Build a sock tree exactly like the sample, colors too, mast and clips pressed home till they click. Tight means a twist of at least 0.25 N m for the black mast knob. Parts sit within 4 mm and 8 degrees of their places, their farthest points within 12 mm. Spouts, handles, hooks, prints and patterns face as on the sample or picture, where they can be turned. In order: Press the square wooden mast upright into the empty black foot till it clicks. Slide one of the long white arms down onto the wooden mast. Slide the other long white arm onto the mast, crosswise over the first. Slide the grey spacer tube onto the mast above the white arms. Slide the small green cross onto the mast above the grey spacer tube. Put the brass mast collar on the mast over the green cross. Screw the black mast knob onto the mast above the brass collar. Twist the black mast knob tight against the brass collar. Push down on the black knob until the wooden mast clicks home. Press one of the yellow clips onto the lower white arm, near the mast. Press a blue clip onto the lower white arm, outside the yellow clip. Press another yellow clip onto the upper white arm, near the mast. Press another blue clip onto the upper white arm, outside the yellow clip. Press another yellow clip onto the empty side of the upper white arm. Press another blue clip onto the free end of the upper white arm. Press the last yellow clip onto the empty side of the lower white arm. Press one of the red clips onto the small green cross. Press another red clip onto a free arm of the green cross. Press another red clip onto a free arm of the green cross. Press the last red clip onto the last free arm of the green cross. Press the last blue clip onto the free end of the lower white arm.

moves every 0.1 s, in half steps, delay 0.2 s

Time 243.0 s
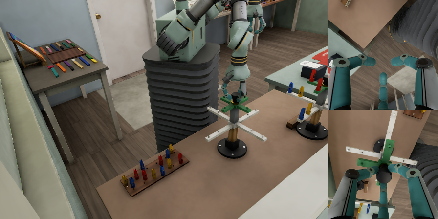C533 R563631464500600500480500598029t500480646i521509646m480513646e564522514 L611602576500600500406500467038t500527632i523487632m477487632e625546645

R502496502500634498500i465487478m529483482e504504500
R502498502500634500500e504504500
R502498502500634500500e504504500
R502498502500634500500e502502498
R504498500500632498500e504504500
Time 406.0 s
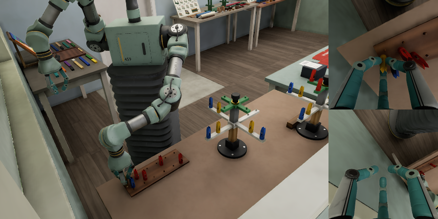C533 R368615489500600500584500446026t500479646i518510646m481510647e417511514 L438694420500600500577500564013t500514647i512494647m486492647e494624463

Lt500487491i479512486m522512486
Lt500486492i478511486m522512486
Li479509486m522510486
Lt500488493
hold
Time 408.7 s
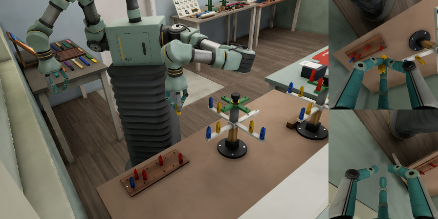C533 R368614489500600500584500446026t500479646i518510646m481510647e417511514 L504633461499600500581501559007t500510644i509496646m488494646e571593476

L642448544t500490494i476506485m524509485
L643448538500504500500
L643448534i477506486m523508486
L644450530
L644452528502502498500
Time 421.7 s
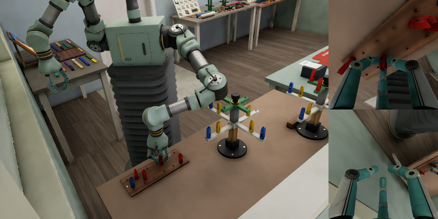C533 R368614488500600500584500446026t500479646i518510646m481510647e417511514 L476694446500600500410500456017t500517646i514492647m487492647e542616464

Lt500498499i495503498m505503498
Lt500491495i487507492m513507492
Lt500485492i480511486m520511486
Lt500484491i478511484m522512484
Li479511486m521511485
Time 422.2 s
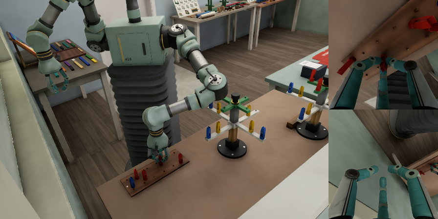C533 R368614489500600500584500446026t500479646i518510646m481510647e417511514 L476694446500600500410500456010t500514646i512494647m489494647e542616464

Li479510486
hold
hold
L502478504
L508458503
L529434505500498502500
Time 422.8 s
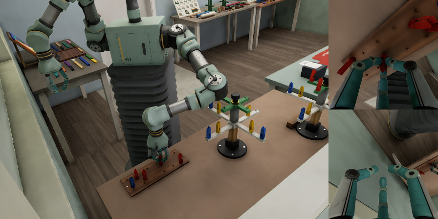C533 R368614489500600500584500446026t500479646i518510646m481510647e417511514 L476694446500600500410500456009t500513645i511495646m489495646e542616464

L551422508
L574412512500496500500t500488494m522508486
L584406513500496500500
L590404514t500489494i478508486
L590404514502496500500
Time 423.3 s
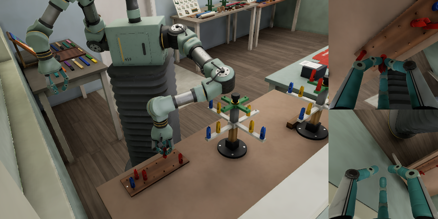C533 R368614488500600500584500446026t500479646i518510646m481510647e417511514 L484681447499600500410499455007t500511644i511496646m490496646e551608465

L592406516
L592406514502496498500
L592404514500496498500
L590404514
L590404516500496500500i477507486m523507486
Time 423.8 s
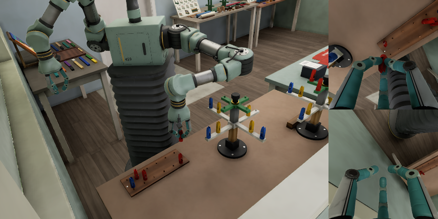C533 R368614488500600500584500446026t500479646i518510646m481510647e417511514 L504661450499600500412499453007t500511644i511495646m490496646e569594474

L590406514
L590406514500496500500
L590406514502496498500
L592408516502496498500
L592412514
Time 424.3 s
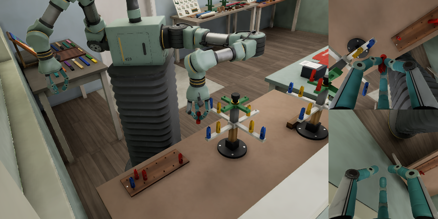C533 R368614489500600500584500446026t500479646i518510646m481510647e417511514 L524641452499600499413499451007t500511644i511495646m490495646e584584489

L588424514500496500500
L580440513t500490495i477507486
L566468511
L549496509
L527516505
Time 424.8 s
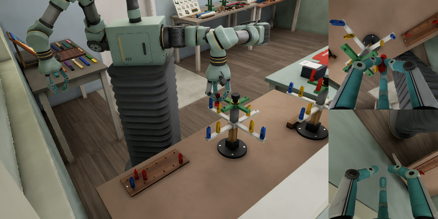C533 R368614489500600500584500446026t500479646i518510646m481510647e417511514 L543624455499600500414499448007t500511644i511495646m490495646e593579504

L511524505
L500518504
Lt500491495i476506485m524506485
hold
hold
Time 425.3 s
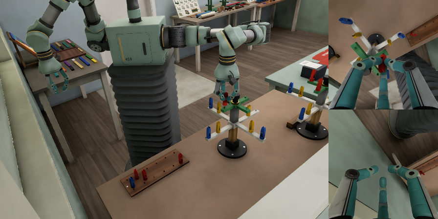C533 R368614488500600500584500446026t500479646i518510646m481510647e417511514 L550626456500600500415500448007t500511644i511495646m490495646e595581509

hold
hold
Lt500492496
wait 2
L496498500502496496500t500493496
L494498499505494491500i476506485
L492498499507492489500
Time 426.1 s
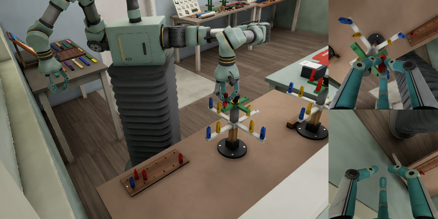C533 R368614488500600500584500446026t500479646i518510646m481510647e417511514 L550626456500600500415500448007t500511644i511495646m490495646e595581509

L492498499507492489500
Lt500493497
Lm525506484
hold
hold
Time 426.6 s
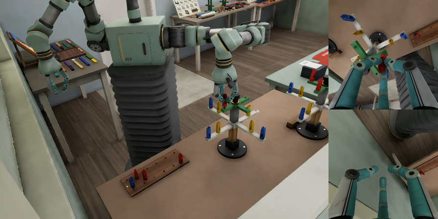C533 R368615488500600500584500446026t500479646i518510646m481510647e417511514 L549627456506600505418507444007t500511645i511495646m490495646e593580504

hold
Lt500494497
Li475505485
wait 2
L498498502
L498502502
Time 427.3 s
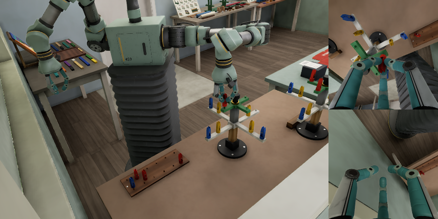C533 R368614488500600500584500446026t500479646i518510646m481510647e417511514 L549627456506600504418507444007t500511645i511494646m490495646e593580504

L498506502
L498508502
L498508504t500495497
L498508504m525505484
hold
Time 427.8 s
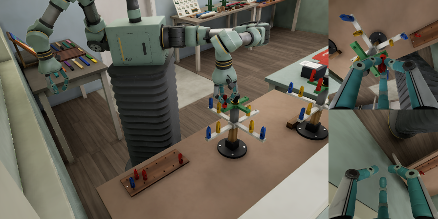C533 R368614488500600500584500446026t500479646i518510646m481510647e417511514 L549628456506600504418507444007t500511645i511494646m490495646e593580504

Lt500495498
hold
hold
L498506502m526505484
L498516502
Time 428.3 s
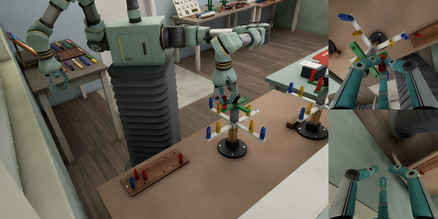C533 R368614488500600500584500446026t500479646i518510646m481510647e417511514 L549629456506600504418507444008t500511645i511494646m490494646e593581504

L498524502i474505484
L498528502t500496498
L498530502
L500522502m525505485
Lt500490494i480510487m519511487
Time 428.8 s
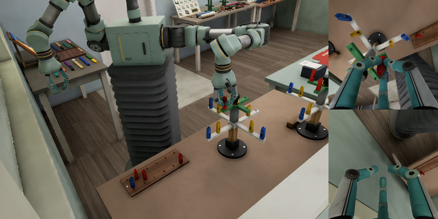C533 R368614489500600500584500446026t500479646i518510646m481510647e417511514 L549632456506600504418507444005t500509644i511495645m490495645e593582504

Li480510488
L502516504
hold
Lm520509489
L500516504
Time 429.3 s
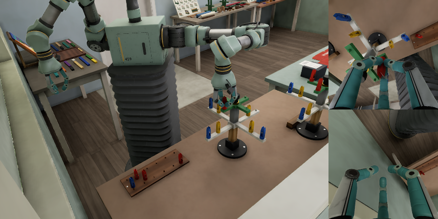C533 R368614489500600500584500446026t500479646i518510646m481510647e417511514 L549633456506600504418507444005t500509643i511497644m490497644e593582504

L500522504
L500526504
L502530504
L502530502
hold
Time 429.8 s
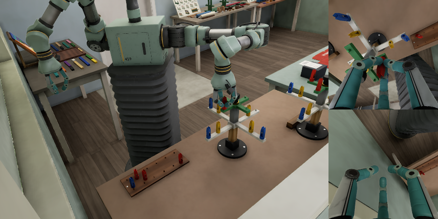C533 R368614489500600500584500446026t500479646i518510646m481510647e417511513 L548633456506600503418507444004t500509643i511497644m490497644e593582504

L502530502
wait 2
L502520502
L502510502
L502500502
L502490504
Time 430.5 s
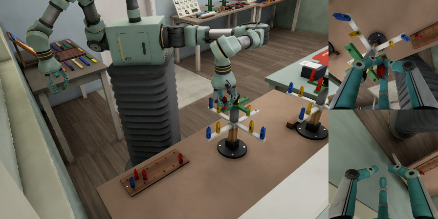C533 R368615489500600500584500446026t500479646i518510646m481510647e417512513 L548633456506600504418507444004t500509643i511497644m490497644e593582504

L500490504
hold
hold
hold
L498494502
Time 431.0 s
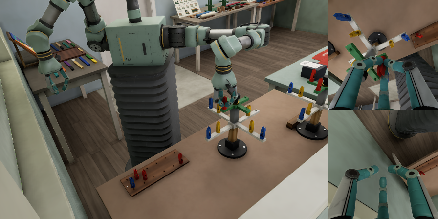C533 R368614488500600500584500446026t500479646i518510646m481510647e417511514 L549633456506600505417508444005t500509644i511497645m490497645e593582504

Lt500492495i484506491m516506490
Lt500497498i494502497m506502497
L498492502t500501500i501500500m499500500
Lt500502500i502499500m498499500
L498488502t500503500i502498500m498498500
L498474502t500504500i503498500m497498500
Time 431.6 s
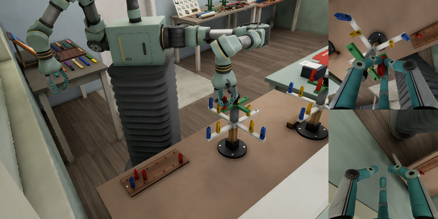C533 R368614488500600500584500446026t500479646i518510646m481510647e417511514 L549632456506600504418507444009t500511644i513497646m488497646e593582504

L496458502t500512502i509492501m489491500
L489448495t500512502i509492501
L476452487i507493501m493493501
L454474469500496500500t500505501
L434500453i501498500
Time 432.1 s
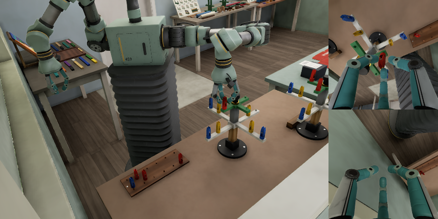C533 R368614489500600500584500446026t500479646i518510646m481510647e417511514 L548625455506600504418507444034t500524646i522489646m478488646e592579502

L417530439500494500500e444494418
L408548432498494500500e436506413
L404562432496492500500
L404566436496494502500
L403570442496494504500
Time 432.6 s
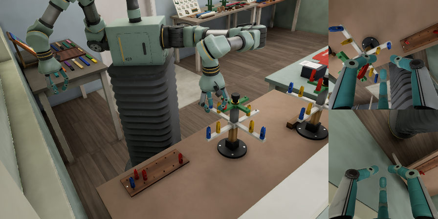C533 R368614488500600500584500446026t500479646i518510646m481510647e417511514 L533629443506600505420507441037t500527647i523487646m477487647e583578489

L402570449496494504500
L396572455494494505500
L393572462494494505500
L390572470494494505500
L389572478496494504500
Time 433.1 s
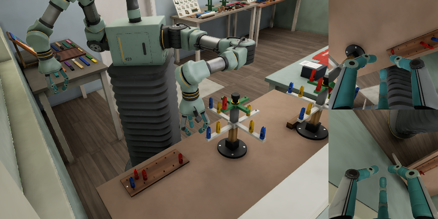C533 R368614488500600500584500446026t500479646i518510646m481510647e417511514 L510646429503600502423504437037t500527647i523487646m477487647e564587470

L388570486496494504500
L387570495496494504500
L385572501496494502500
L384572505498492500500
L384572507498492500500
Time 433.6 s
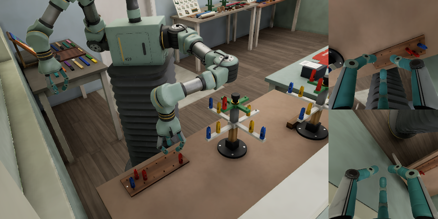C533 R368614488500600500584500446026t500479646i518510646m481510647e417511514 L488661425500600501425501433037t500527647i523487646m477487647e550596462

L386572509498492500500
L398566507498494500500
L414556508500494500500
L444542504
L468532506
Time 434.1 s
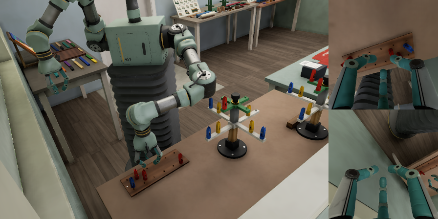C533 R368615488500600500584500446026t500479646i518510646m481510647e417511514 L463678426501600500429501429037t500527647i523487646m477487647e525609457

L488518503
hold
hold
hold
hold
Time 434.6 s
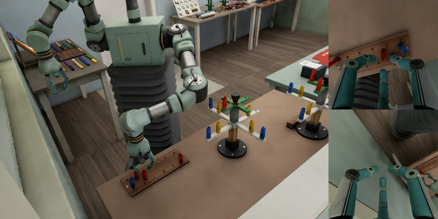C533 R368614489500600500584500446026t500479646i518510646m481510647e417511514 L459683426500600500430501428037t500527647i523487646m477487647e521612457

hold
hold
L502498502
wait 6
L500516502t500495500i496502500m505503500
L498536502498502502500
L498550504t500495500i496502500m505503500
L498548502t500495500i496502500m505503499
L500538502t500495500i496502500m505503500
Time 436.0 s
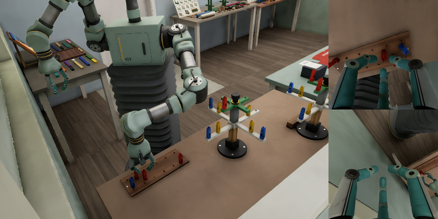C533 R368614489500600500584500446026t500479646i518510646m481510647e417511514 L459686426500600500430500429029t500522647i520489646m481489647e520615458

L500526502t500495500i496502500m505503500e491524509
Lt500495500i496502500m505502500
Lt500495500i496503500m505503500
L500498502t500495500i496503500m505503500
Lt500499500i498501500m503502500
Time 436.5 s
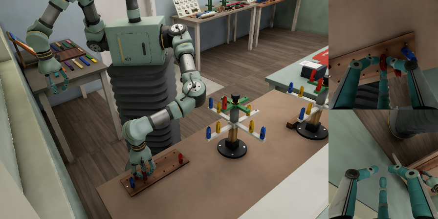C533 R368614488500600500584500446026t500479646i518510646m481510647e417511514 L458693426500600500429500429016t500516647i515491647m487492647e519620460

Lt500494497i492504496m509505495
Lt500488493i484509490m516509489
Lt500483490i478512485m522512484
Li479511486
Lt500486492m520510486
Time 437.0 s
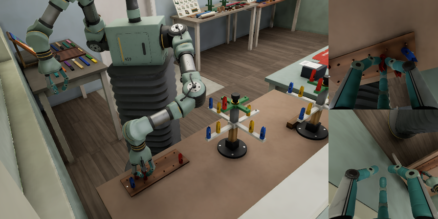C533 R368614489500600500584500446026t500479646i518510646m481510647e417511514 L458694426500600500429500429009t500512646i513493646m490495647e519620460

hold
hold
L502480504
L511460507
L532440519500502500500
L558430532500504500500
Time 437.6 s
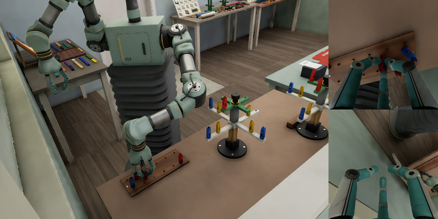C533 R368615489500600500584500446026t500479646i518510646m481510647e417511514 L459692426500600500429500429008t500511645i512494646m491495646e519620460

L579424543500506500500
L592422550500508500500
L599420553
L599422555502506498500
L599422555502506498500
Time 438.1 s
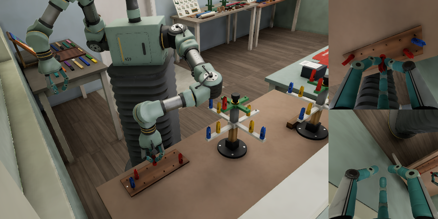C533 R368614489500600500584500446026t500479646i518510646m481510647e417511514 L475676435499600499427499432008t500511645i512494646m491495646e540609461

L599422553502508500500i479509487m521509486
L599422553502508500500
L599422553
L599422555500506498500
L599422555500506500500
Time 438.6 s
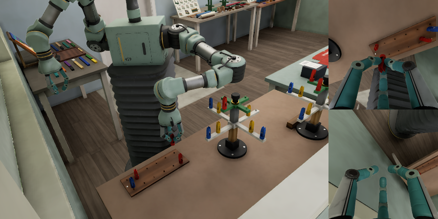C533 R368614489500600500584500446026t500479646i518510646m481510647e417511514 L496660446499600499423499436008t500511645i512494646m491495646e563598470

L599422555500508500500
L599422553502508500500
L599422553
L597422554502506498500
L597422556500506498500
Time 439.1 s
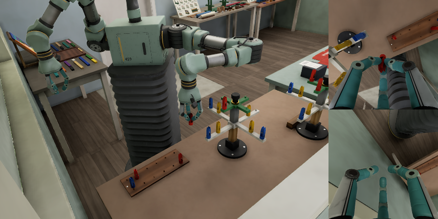C533 R368614489500600500584500446026t500479646i518510646m481510647e417511514 L516645457499600499420499440008t500511645i512494646m491495646e579589483

L597422556500508500500
L599424555500506500500
L601428555502506500500
L597440554502506498500
L588454550502506498500
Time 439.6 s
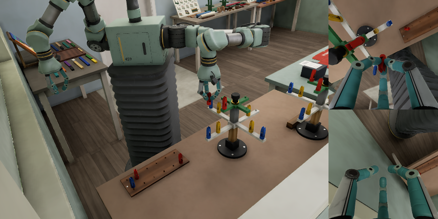C533 R368614489500600500584500446026t500479646i518510646m481510647e417511514 L537629469499600499418499443008t500511645i512494646m491495646e594583506

L571480542
L552504530500504500500t500487493i478508486
L530522519
L513528509
L500518504m522509485
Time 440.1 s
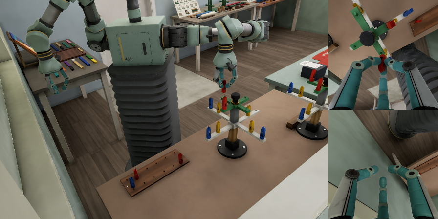C533 R368614489500600500584500446026t500479646i518510646m481510647e417511513 L554624478499600499416499446008t500511645i512493646m490495646e601584527

L498508502
hold
hold
hold
hold
hold
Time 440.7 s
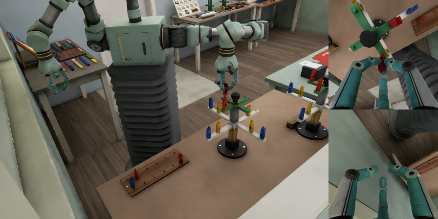C533 R368614488500600500584500446026t500479646i518510646m481510647e417511513 L555627478499600500415499447007t500510645i512493645m490495646e601585529

hold
L496498500502500498500
L494500499504500496500t500488494m523508485
L494502499506500495500
L494502499
L496502500504500498500
L496502502
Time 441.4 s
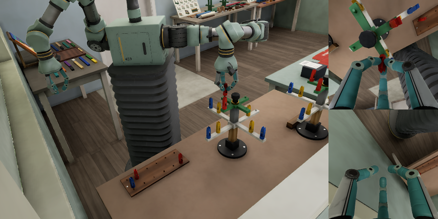C533 R368614488500600500584500446026t500479646i518510646m481510647e417511514 L554627478501600502415502447008t500510645i512493646m491494646e600584526

L496504502
L498504502
L498506502
L498506502
hold
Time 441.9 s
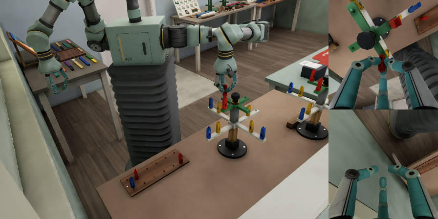C533 R368614489500600500584500446026t500479646i518510646m481510647e417511514 L554629477502600503415504447008t500510645i512493646m491494646e600584525

hold
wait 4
L496496504
Lt500489494i478509486m524508484
hold
hold
